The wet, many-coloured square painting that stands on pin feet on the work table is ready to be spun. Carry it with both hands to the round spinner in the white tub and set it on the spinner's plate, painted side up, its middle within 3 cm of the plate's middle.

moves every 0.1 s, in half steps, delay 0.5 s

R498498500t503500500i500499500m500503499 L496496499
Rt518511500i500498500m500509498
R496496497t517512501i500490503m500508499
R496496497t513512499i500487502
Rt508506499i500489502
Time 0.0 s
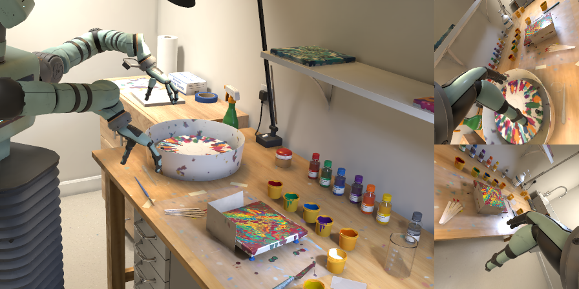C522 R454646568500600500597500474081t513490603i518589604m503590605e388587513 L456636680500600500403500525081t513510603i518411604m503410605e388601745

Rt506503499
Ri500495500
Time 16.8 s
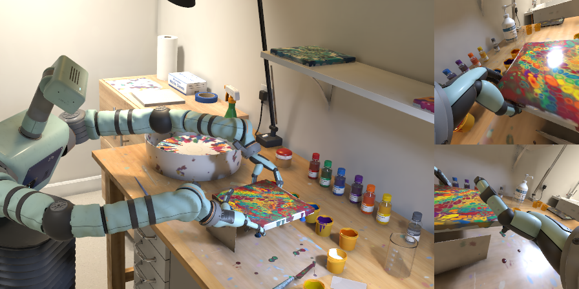C522 R521676546521583552598484485043t599528539i518560605m504606601e416655514 L543675604496589455400500509048t512491605i517430606m504430605e457645663

Rt500500499i501501501m502499501
Ri501500500
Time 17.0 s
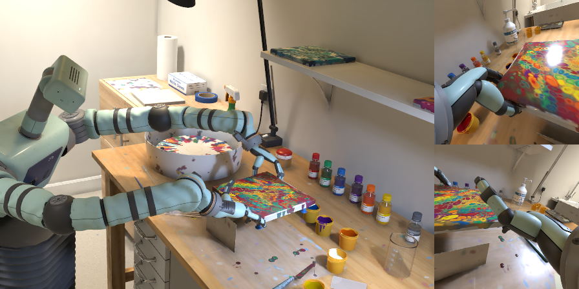C522 R521672546521583552598485485042t599528539i517561605m504605602e416653514 L543670604496589455400500509048t512491605i518431605m504430605e457644661

Rt500500499i501500500m502500500 Li500501500
Rt500500501m502501500
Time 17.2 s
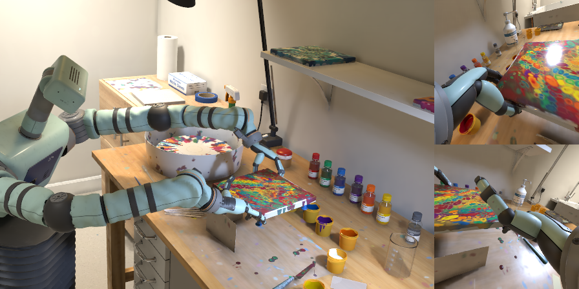C522 R521671546521583552598485485042t599528539i517561605m503605602e416653514 L544669604496589455400500509048t512491604i518431605m504430605e457644661

R492494511i501502500m502502499 L488494508
R485488523i500502501m502502499 L483488521e499490524
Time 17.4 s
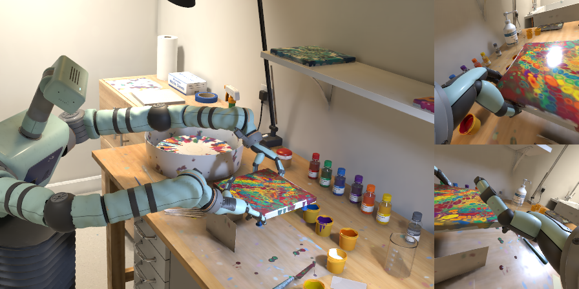C522 R521671546521583552598484485042t599528540i517561605m503604602e416653514 L544670604496589455400500509048t513491604i518430605m504430605e457644661

R481484535t500500499i500502500 L477486534t501499500i500501500e497486544
R477486544t500500499i499502500m501500499 L473488543e495494556
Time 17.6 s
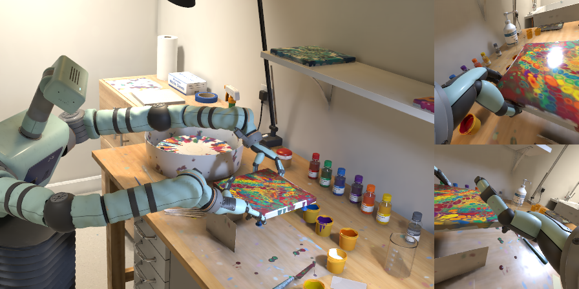C522 R521671546521583552598484485042t599528538i518560605m503604602e416653514 L544669604496589455400500509049t513492604i518430605m504430605e457644661

R473492554t500499500m500499500 L469492553500498500500
R471496559500496500500t500500501m499498501 L465496562
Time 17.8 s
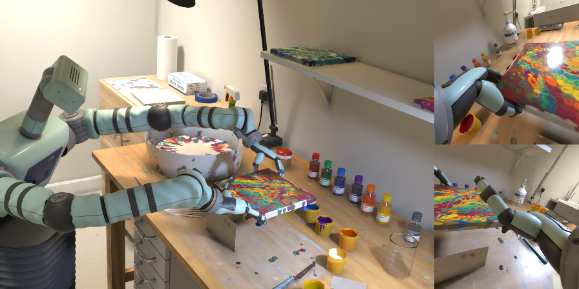C522 R521671546521583552598485485042t599528539i518560605m504605602e416653514 L544669604496589455400500509049t513492604i518430605m504430605e457644661

R470494567500494500500e508508512 L461494570500498502500
R468494573500494500500i500501500 L457494577500496502500
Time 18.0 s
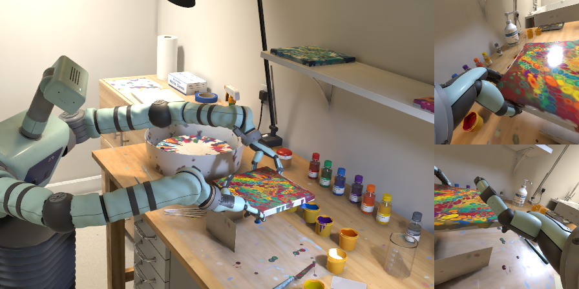C522 R519670550521583552598484485044t599528539i518561606m504607601e416652513 L542668608496589455400500509049t513492604i518430605m504430605e456641669

R465496579500492500500t500500499i501500500m501498501 L454494584502496500500
R465496583500490500500 L451496588502496500500
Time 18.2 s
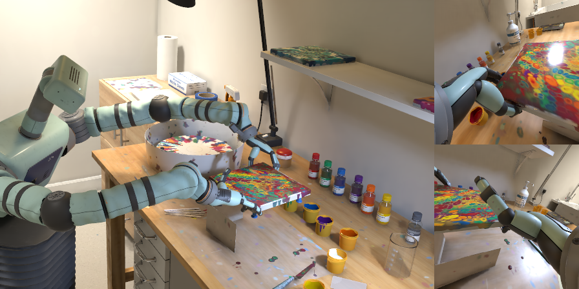C522 R517669556521583552598484485044t599528539i517561605m504607601e415652513 L539668614497589455400500508049t513491604i517430605m504430605e455640678

R464494586500490500500m502498502 L451494590500494502500t500499500i501502500
R463496588500490500500t500500501m502498501 L450494594500494502500
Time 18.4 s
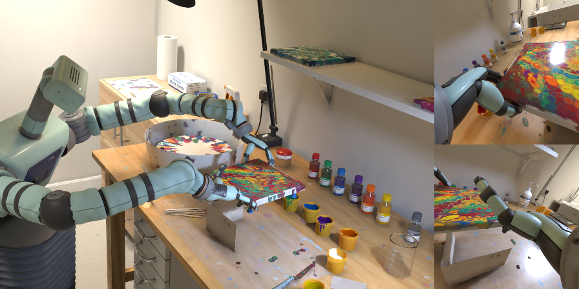C522 R514669563520583552598484487044t599527540i517561605m503606601e415652513 L536668621497589454400500507049t513491604i517430605m504430605e453639688

R463496590500490500500 L448496595502494502500
R463496590500490500500m502499500 L448494593502494502500
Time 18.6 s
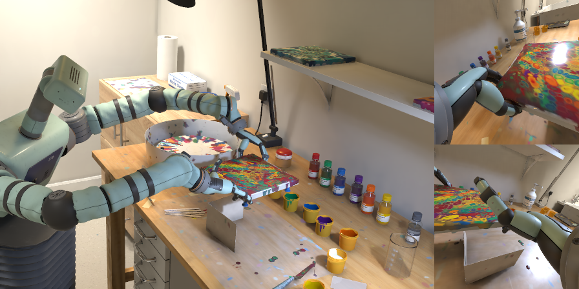C522 R511669572519583552598484489043t599528540i517561605m503606601e416651514 L531667631499589455400501505049t513491604i517430605m504430605e449638698

R461494588500490500500t500500499 L448494591500496502500
R462496584498490500500t500500499m502500499 L449496589500496500500t501498501
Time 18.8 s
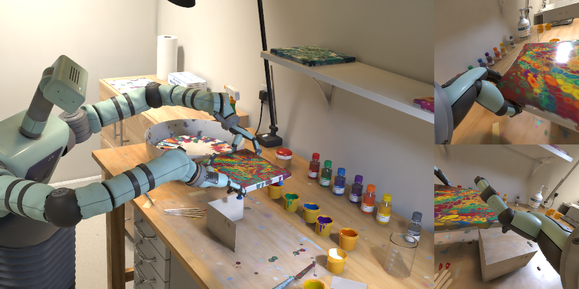C522 R508669582517583553598484493043t599528539i518560605m503605602e418651517 L526667641500589454400501502049t513491604i517430605m504430605e443638707

R465496583498490500500m502501499 L452494586502494500500
R467496581500490500500 L454494582502496502500
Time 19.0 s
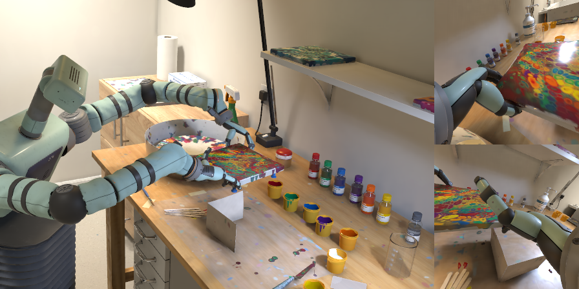C522 R504669592515583553599484496042t599528540i518560605m503605602e419650520 L521668652501589454400500499048t513491604i518431605m504430605e437638716

R467496579500488498500t500500501 L456494583502496502500
R469498581500488498500m502499501 L456494585500494500500t501500500
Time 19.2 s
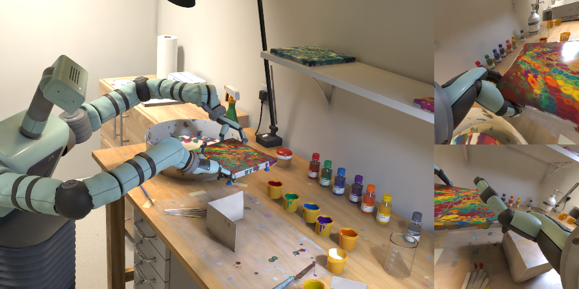C522 R501669602513583554599485499042t599528540i518560605m503605602e421649524 L516667663501589454400500497048t512491604i518431605m504430605e430638723

R469498581500488500500 L456496585500496500500t501497499i500504500m500502500
R469496581498486500500t500500499 L455496587502496502500t501496499
